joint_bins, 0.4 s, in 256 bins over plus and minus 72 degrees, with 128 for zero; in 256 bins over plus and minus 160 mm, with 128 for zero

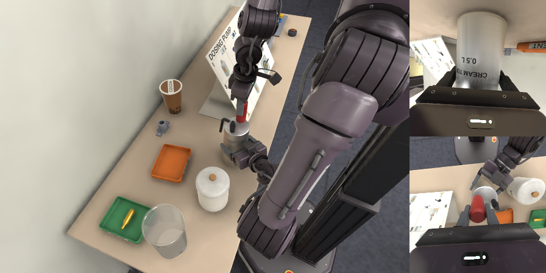R joints 125 -11 -133 117 -33 12 -157, 316 26 259, 0 0 -100, -12 99 0, 33. L joints 8 37 -99 89 60 0 36, 325 44 96, 83 -50 -27, 51 86 0, 89. Torso joints 945. Base. Camera 105 589 853, 34 -53 -78, -87 -50 -4

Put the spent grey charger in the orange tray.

128 128 128 128 128 128 128 53 128 128 128 128 128 128 128 236 128 128 128 128
